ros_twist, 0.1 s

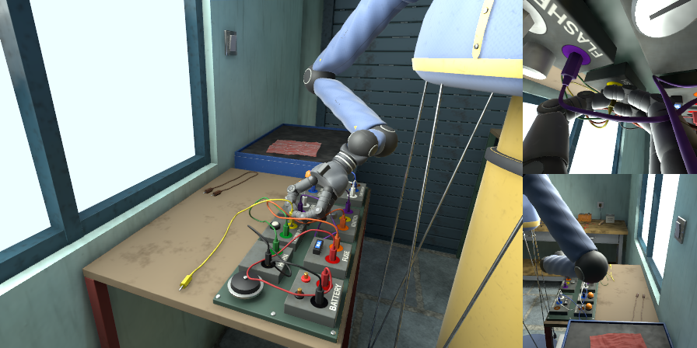R 441 -125 62, 72 22 -65, -40 91 -14, 0, tips 0 -10 159, 15 0 158, -15 17 162. Base. Camera 600 581 453, -10 -93 -36, -99 10 1

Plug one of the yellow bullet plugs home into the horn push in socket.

twist: {linear: {x: 0.003, y: -0.002, z: -0.006}, angular: {x: 0.00, y: 0.00, z: 0.00}}
gripper: {position: 0.000}
thumb: {thumb_x: 0.000, thumb_y: 0.020, thumb_z: -0.015}
index: {index_x: 0.000, index_y: -0.015, index_z: -0.010}
middle: {middle_x: 0.000, middle_y: -0.020, middle_z: -0.010}
cmd_vel: {linear: {x: 0.000, y: 0.000}, angular: {z: 0.00}}
